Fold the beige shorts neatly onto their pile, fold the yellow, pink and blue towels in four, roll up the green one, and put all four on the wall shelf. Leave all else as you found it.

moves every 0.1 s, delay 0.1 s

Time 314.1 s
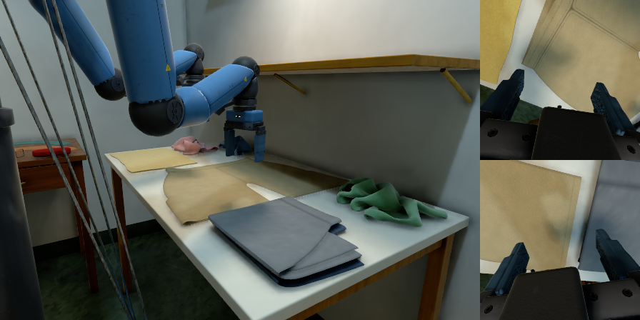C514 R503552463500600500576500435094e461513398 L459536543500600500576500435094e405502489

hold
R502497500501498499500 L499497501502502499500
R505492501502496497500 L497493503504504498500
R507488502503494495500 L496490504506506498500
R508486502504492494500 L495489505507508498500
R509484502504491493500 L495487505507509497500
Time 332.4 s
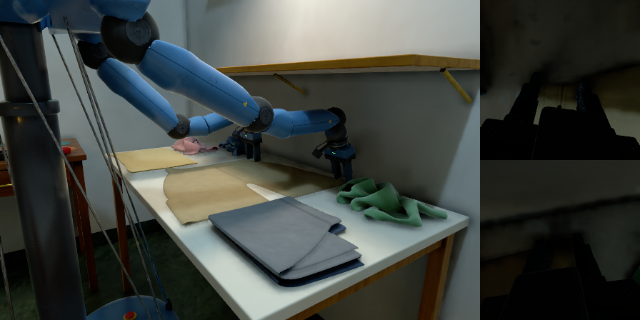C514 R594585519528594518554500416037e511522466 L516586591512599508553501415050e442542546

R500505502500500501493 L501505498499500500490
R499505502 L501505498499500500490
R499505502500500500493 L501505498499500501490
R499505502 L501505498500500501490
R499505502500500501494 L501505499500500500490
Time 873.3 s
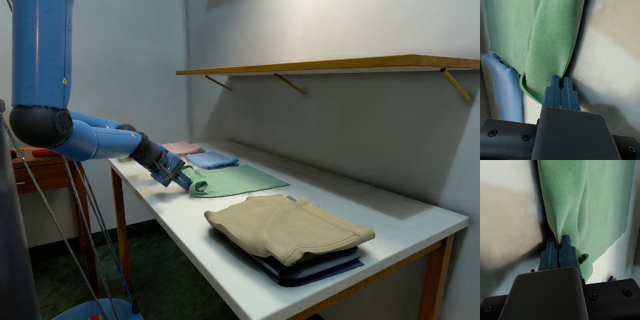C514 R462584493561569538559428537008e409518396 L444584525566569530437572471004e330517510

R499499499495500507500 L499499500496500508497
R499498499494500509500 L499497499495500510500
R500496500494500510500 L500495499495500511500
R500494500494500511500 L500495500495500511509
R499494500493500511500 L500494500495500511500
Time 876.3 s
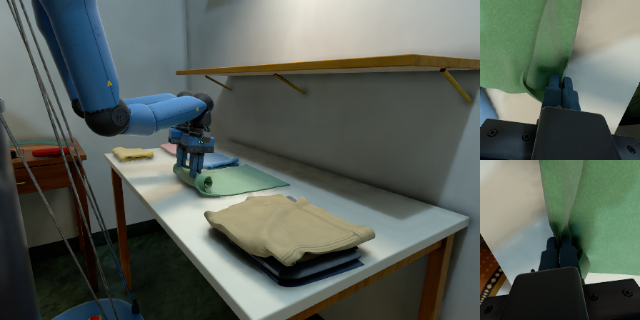C514 R464575494488599492584514553007e424519433 L446575526487599495410486459005e376519513

R499496499496500507500 L499495499497500508500
R499497499495500507500 L499496499497500507509
R499497499495500507500 L499497499497500507500
R499498499496500506500 L499498499497500506500
R501499500497500504508 L501499500498500505500
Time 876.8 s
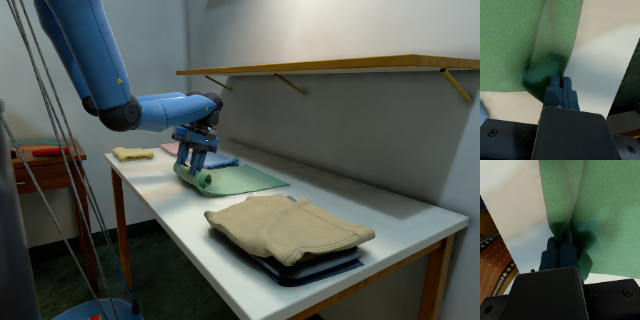C514 R463573493475596484581529551006e429517439 L446573525474596488413471460003e383517515

R503499502498500504500 L502500502498500504500
R504500503498500504500 L504500503498500504500
R505501503497500504500 L505501503498500504500
R506501504497500504500 L506502504498500504500
R507501504498500503500 L507502504499500504500
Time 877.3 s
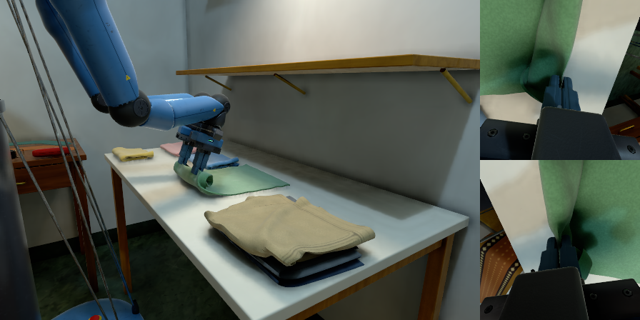C514 R465573494468593480578538550007e434515444 L448573526466593485415463462005e390514517

R507502504498500503500 L508501505499500504500
R507502504498500503500 L507501505498500504500
R506502504498500503500 L506502504498500503500
R506502504498500503500 L506502504499500502500
R506502504 L506502504
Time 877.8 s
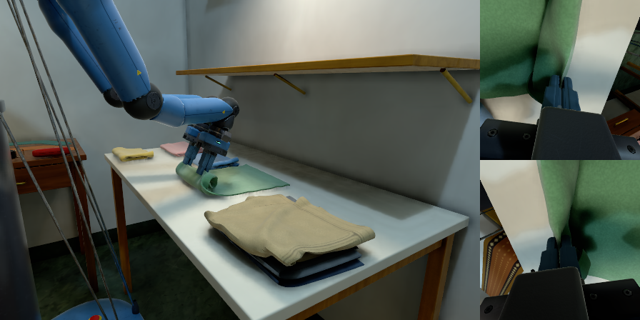C514 R468575496463590476576544548007e440511450 L451574528459590482418456463005e399509520

R506503504 L506503504500500501500
R506504504500500501500 L506504504
R506505504 L506505504500500501500
R506505504 L506506504
R506506504499500501500 L507506504499500501500
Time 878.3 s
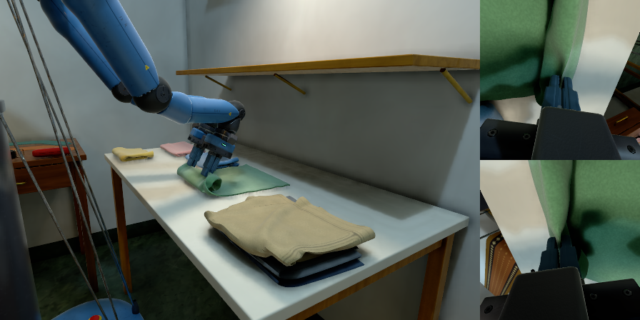C514 R472577499460588475574547547007e445507454 L455577531457588481420453463005e405505522

R506506505 L506506504
R506506504 L507506504
R506506503 L506506504500500500500
R504503502500500500500 L503503502
hold
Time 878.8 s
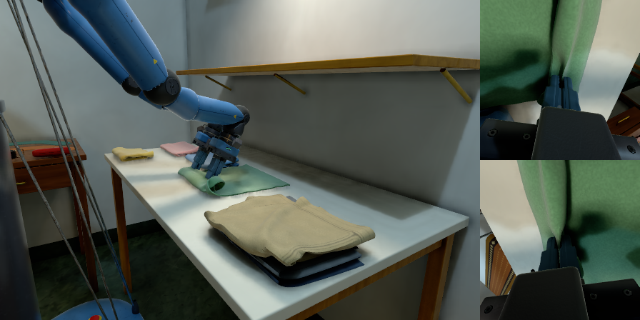C514 R475580501459587474574548547007e450503459 L458580533456587480420451464005e413499525

hold
hold
hold
L500500500
R499499500 L499499499
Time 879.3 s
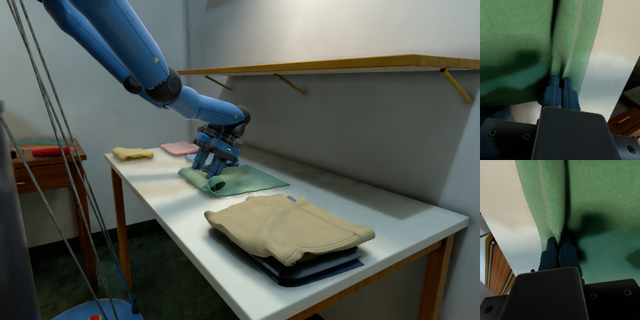C514 R476581501459587474574549547007e450502460 L458581533456588480420452464005e413499525

R497496499501500498500 L496496498501500498500
R496494497502500496500 L493494496502500496500
R494494496503500496500 L492494495502500496500
R494494496503500496500 L493494495502500496500
R494495496502500497500 L493495495502500496500
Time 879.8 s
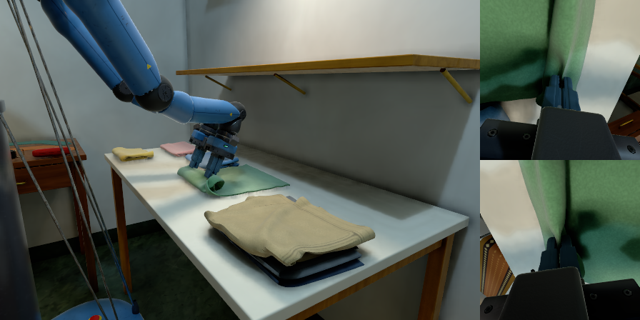C514 R474578500464590477576543549007e445507455 L456578531461590482418457463005e405506522

R495496497502500497500 L493496495502500496500
R495497497502500496500 L493497496501500496500
R494497496502500496500 L493498496501500496500
R493498496502500497500 L493498496502500496500
R494499496503500496500 L493498495502500496500
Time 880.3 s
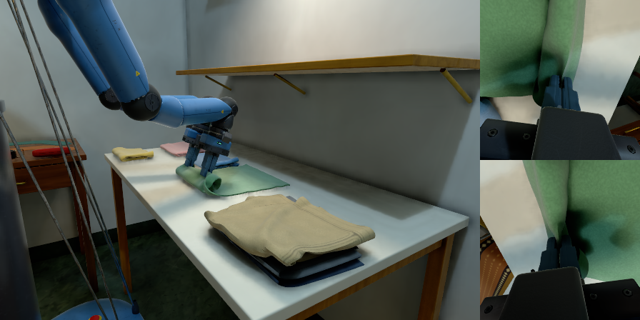C514 R471576498470594481579535550007e439512448 L452576529468594485415465461005e395512519

R494499496503500495500 L493499495502500495500
R494500496504500495500 L493501496503500494500
R494501496504500494500 L494501496503500494500
R494501496504500493500 L493501496503500493500
R493501496505500492500 L493501496504500492500
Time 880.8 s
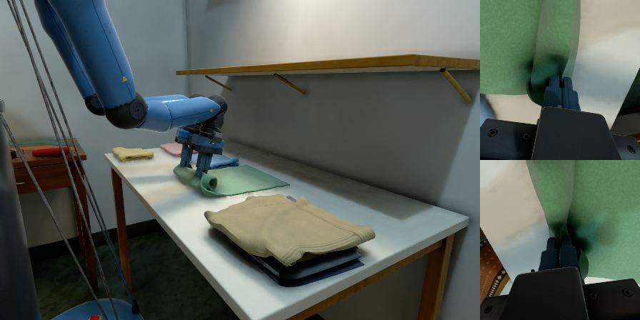C514 R468576496480597487582524552007e432516441 L449576527478597490412476460005e384516516

R493501495505500493500 L493502496504500492500
R493502495505500493500 L493502495503500493500
R493502496505500493500 L494502495503500493500
R494502496504500493500 L494501496504500492500
R494502496504500493500 L494502496504500492500
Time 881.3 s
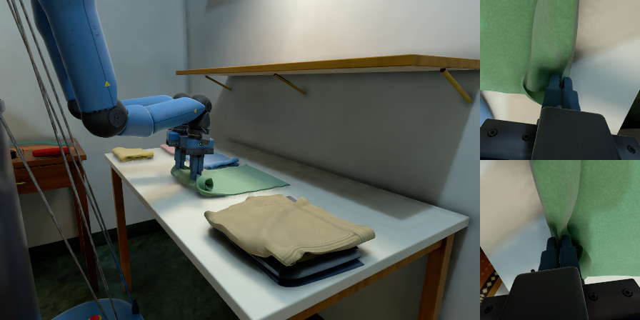C514 R464577494493600496584508553007e423520431 L445577524493600497409492459005e372519512

R493502496505500493500 L494502496503500492500
R494502496505500492500 L493502496503500492500
R494503496505500492500 L493503496504500492500
R493504495505499492500 L493504496504500491500
R493505495506500492500 L493505496504500491500
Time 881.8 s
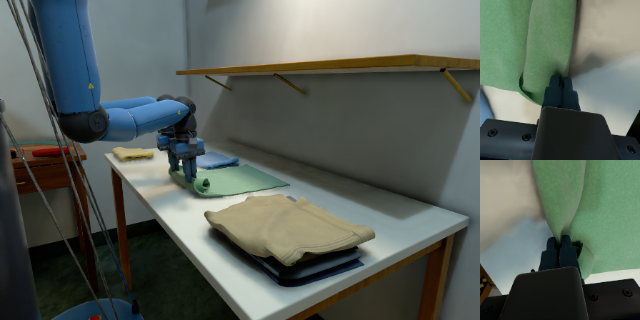C514 R460579492508600505584491554007e416521421 L441579522508600504409509459005e359521510

R494505496506500492500 L493505496504500491500
R494505497505500492500 L494505496504500491500
R496504497505500492490 L496504497504500492503
R498502498505500492500 L498503499504500492500
R499501499504500494512 L499501499503500494514
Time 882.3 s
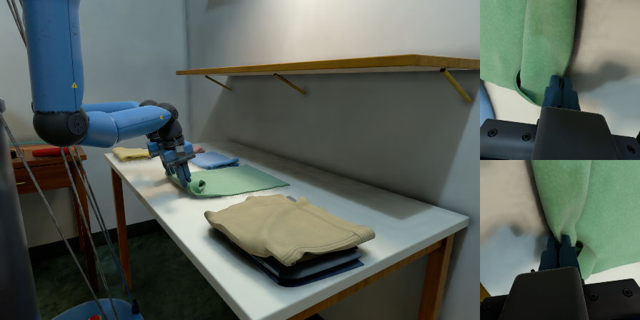C514 R458581490521597513582475552007e410521410 L439581521523597511412525460005e345520508

R500500500503500496500 L500500499502500496500
R500499500502500498523 L500499500501500498521
R500498500501500499500 L500498500500500498500
R499496500500500500511 L499496500500500499500
R498493499499500501500 L498493499500500501500
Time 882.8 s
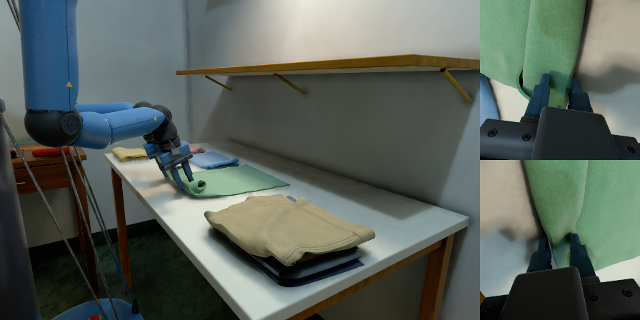C514 R457581489528594518580467551031e408520406 L438581520530594514414533461028e341520508

R498489498498500502500 L498489498499500503504
R498484498498500502500 L498484498499500503500
R497479498499500502504 L497480498499500503500
R496476498499500502500 L497476498498500503500
R497481498499500502500 L497480498
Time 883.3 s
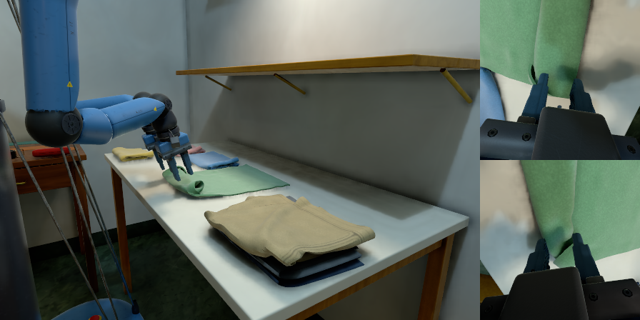C514 R456572488525596516581471551034e408520406 L437573519526596512413529460032e342520508

hold
R500498500 L499499500
hold
hold
hold
R501498498500496501500 L499497502499503500503
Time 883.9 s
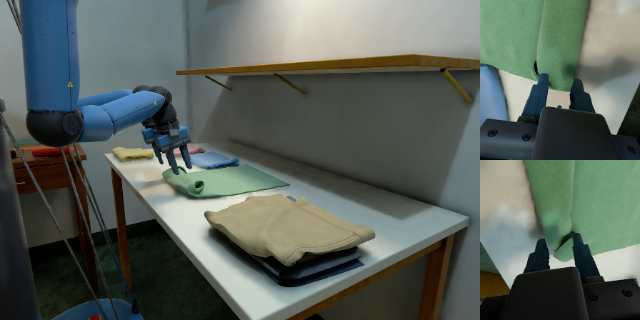C514 R455569488523596515581472552034e409520407 L436569519525596511413527460032e342520508

R503495496501492503504 L498495504497507500505
R504494495502490504500 L496495506496509500500
R505494494502489504507 L496495507496509500508
R505494494502488504500 L496495507496510500500
R505494494502487504504 L497495507495511500500
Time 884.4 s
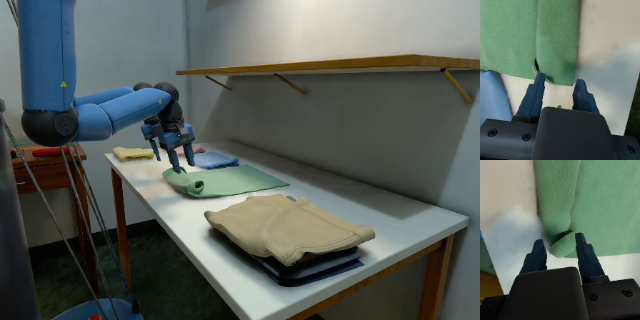C514 R457566486514597521573475564041e407520407 L435567522526597502408525471040e341520507

R506494494502486504500 L497495507495511500500
R506495494502485505503 L497496508495512500505
R506496493503484505500 L496497508494513500500
R506496493503484505504 L496497508494513500503
R506497494503483506500 L497497508494513500500
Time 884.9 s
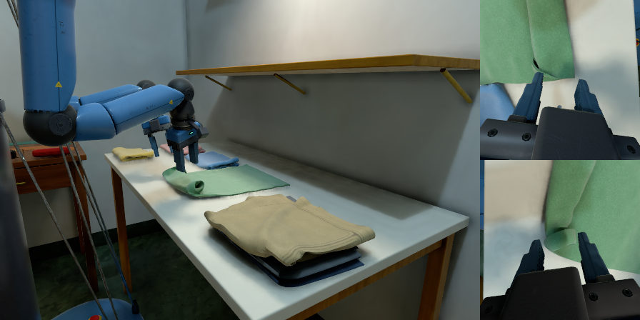C514 R460564483500596527556477579049e405520409 L433565526525596487403523489045e345520505

R506498495503483506504 L498498508494514500503
R507499496504484504500 L498499507494514498500
R507499496506485502504 L499500507494513495500
R507500497509486501500 L501501507495512492500
R506501498511488499504 L502501507495511490503
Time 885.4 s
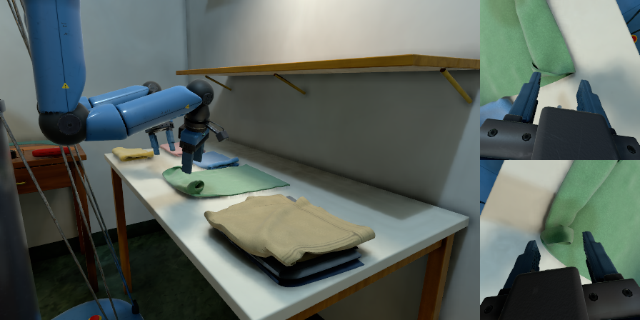C514 R464563480482592534529472592061e409521415 L432564530524592469405529513051e351521506

R506503499511489499500 L502502506495510489500
R507505499510489499503 L502504506495510489500
R507506499510489499500 L503505506496509489500
R507506500510490499503 L504506506496509489503
R506506500510491499500 L504506505496509490500
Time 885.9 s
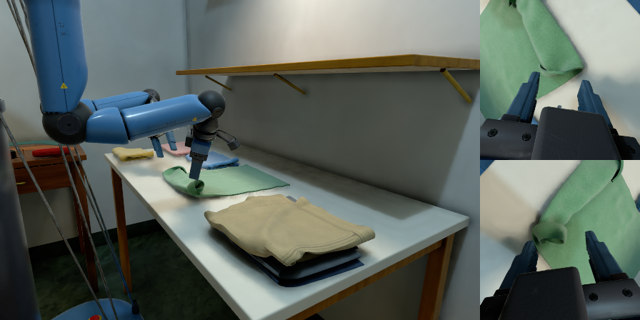C514 R468565479475585547509454588071e410521416 L433566534535582455417549526057e353521507

R506506500509491499500 L504506504496508491500
R505507501508492499500 L503507503496507492500
R504507501507493499504 L503506504497507493503
R504506501506493499500 L503506503497506493500
R503505501506494499500 L502505502497505494500
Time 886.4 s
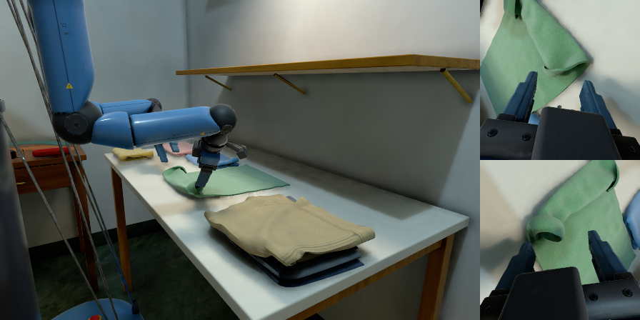C514 R470568479469577555496441581074e414521418 L435569536539573444430563533060e357521510

R502503500 L501503501
L500501501500501499500
R500500500500500500500 L500499500
hold
hold
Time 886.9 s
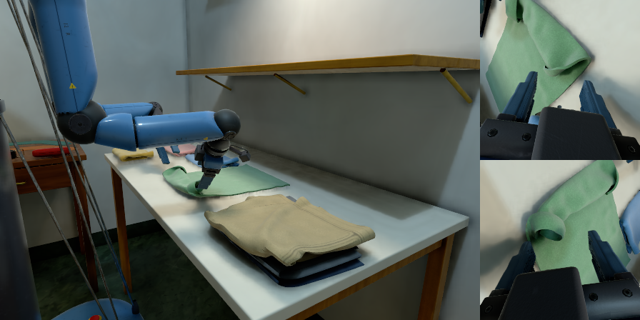C514 R471570480466574557491437577075e416521419 L436570536541570441435568535060e359521512

hold
R500500500501500500496 L500503500499500500497
R500500501501499501489 L500507499499500500495
R500500501501499502500 L501508499498499500500
R500500502502500502484 L502508499498499500494
R500500502503500502500 L502508498498499500500
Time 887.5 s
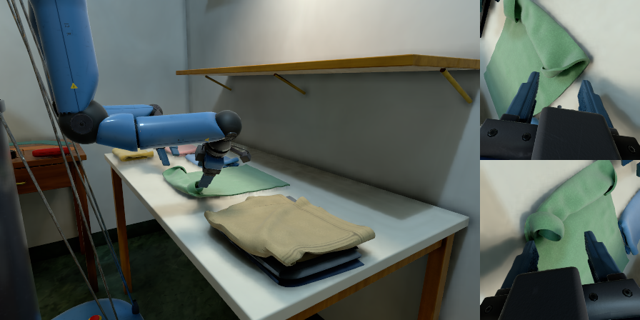C514 R471570480465573558491435576063e417521419 L436573536541568439435568533055e359521513

R500500502503499502491 L502508497498499500496
R499501502503499502500 L503507496498498500500
R498502503503499502495 L504506495498498500497
R498502504502500502500 L504505493497499499500
R497503504502500502500 L504504493497499499500
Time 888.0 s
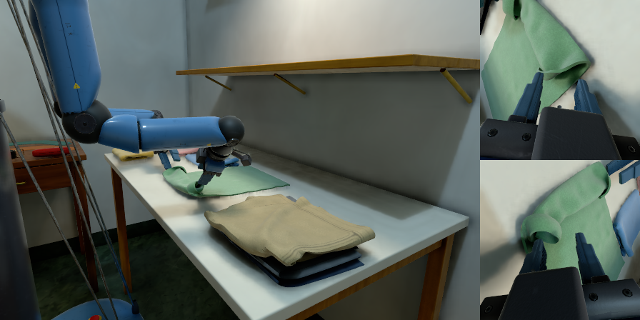C514 R471571481461568562493431572042e419521420 L438577534542566438434569528045e360521513

R496504506 L506503491498499500500
R494506508501501501500 L508502488498499500500
R493506508 L508502487498499499500
R493506507500501501500 L507501488498500499500
R494505507 L507499489
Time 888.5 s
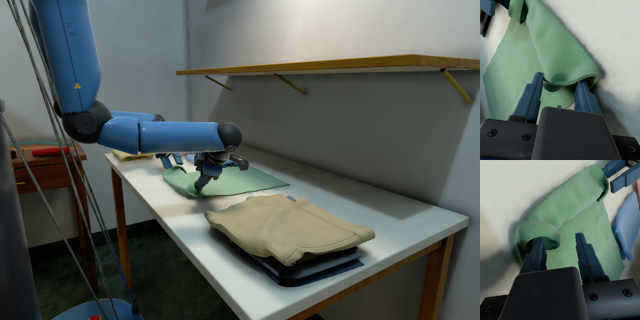C514 R469573484460566564495429571042e418521420 L441579529544563436434571524045e360521513

R495505506501500501500 L507499491
R496504505501500501500 L505500492
R496503505500501501500 L504500492
R496503505500501501500 L504499493
R496503503 L503499495
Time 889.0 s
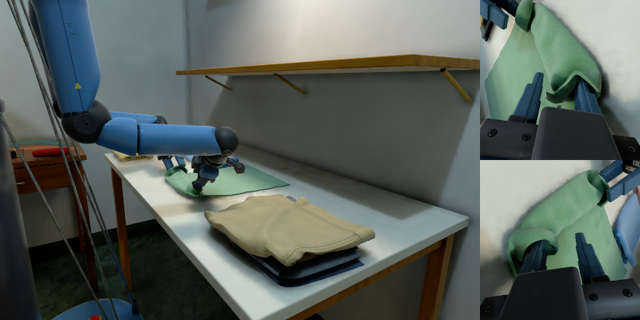C514 R466576488459565564497429570042e418521420 L444579523544562435435572524045e360521512

R498501502 L502500497
hold
hold
hold
R500501499500500500495 L499501500500500500494
R500502498500500501489 L498502501500500500489
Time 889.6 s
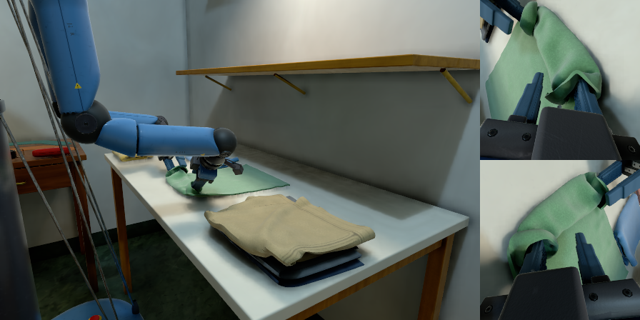C514 R465577489459565564498429570042e418521420 L445579522544562435435572524045e360521512

R500503498500501501500 L498502501
R500502499500501500491 L499502500500500500483
R499502499 L498502500
R500503498499500501495 L498502500500500500493
R500503498 L498502500
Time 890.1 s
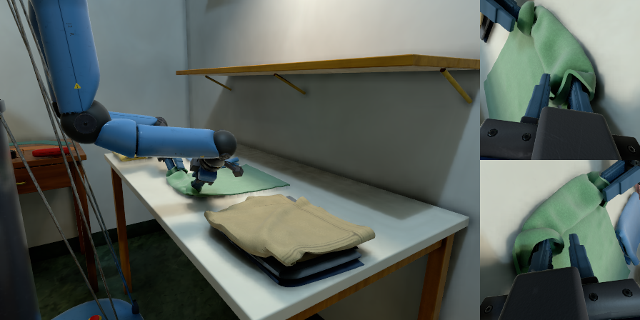C514 R465578489459564565499429570026e417521420 L445580522544562435435572524028e359521512

R500502498500501501495 L498502500500499500495
R499502498 L498502500
R499502499500501500493 L498501500500500500494
R500502499 L498502500
R500503498499500501497 L498502500500500500497
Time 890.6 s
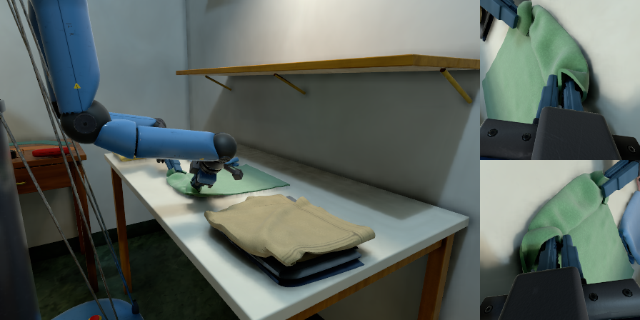C514 R465579488459564565501429571009e417521420 L444581522545562435435572523010e359521512

R500503498 L499502501
R500502499500501500503 L499502500
R500501499500501500500 L499501500
hold
R500501500
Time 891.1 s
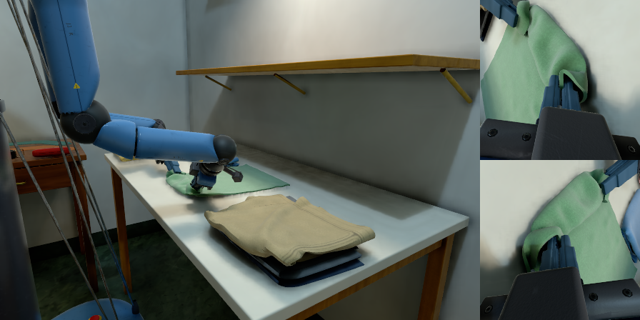C514 R465580487459564565502429571005e417521420 L443582523545562435435572523006e359521511

R500501500500500500495
hold
hold
hold
hold
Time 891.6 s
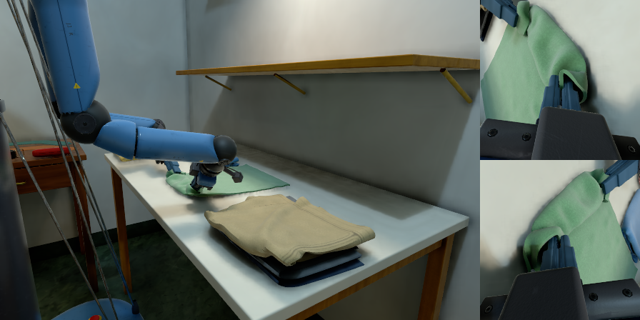C514 R465581487459564565502429571004e418521420 L443582523545562435435572523006e359521511

hold
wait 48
R501496500 L499495501
R501492499500501500500 L499491502
R501491499500501501500 L499489503
R500490499500501501500 L499489503
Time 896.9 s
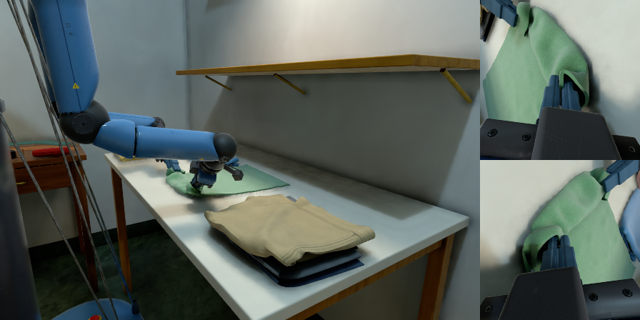C514 R465579486459564565503430571004e417521419 L443580523545562435435572523006e358521511

R501490498 L499489502
R501490498501501501500 L499488502
R501489499501501501500 L499488503500500501500
R501489499500501501500 L500489503
R501489499500501501500 L500488502
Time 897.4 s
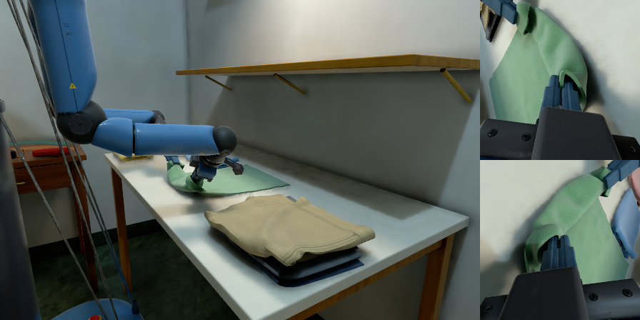C514 R466573486460563566506429570004e416521419 L442573525544562435434571523006e357521510

R501489499 L500488502499500500500
R501489498501501501500 L500488502
R501488498501502501500 L500487502
R501488499501502503500 L500487502498499500500
R501487499501502505500 L501487502495498501500
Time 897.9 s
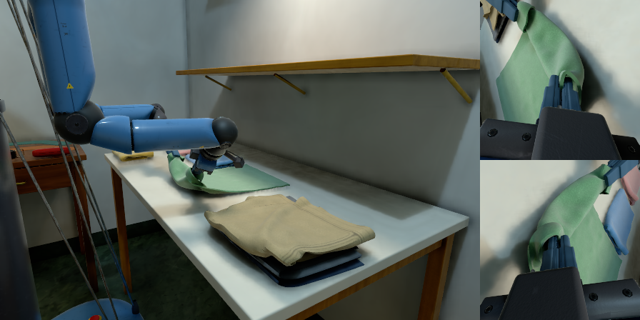C514 R466567485460562568509429569004e415521418 L442567526544561435434571522006e357521510

R502486499502503506500 L502485502494497501500
R503485500502504507500 L502484503493496501500
R504484500502504507500 L502484503492496501500
R504483501502503507500 L503484503492497501500
R504483501503503508500 L504483503493497501500
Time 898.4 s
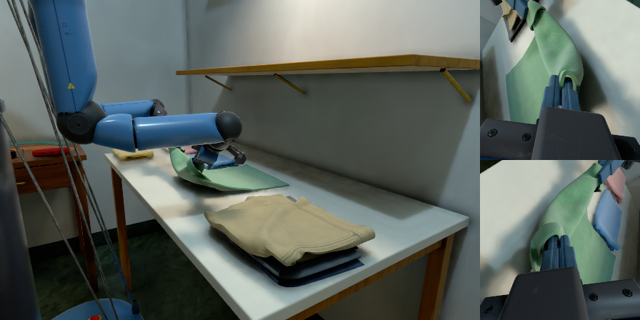C514 R468559485458554573521428566003e416521419 L443558527548554430431572509006e358521512

R505484501503504508500 L504483503493496501500
R505484501502504507500 L504484503493496500500
R505484501502504507500 L504485503492497500500
R505485501503504507500 L504486503492497501500
R505486501503504507500 L504487504492496501500
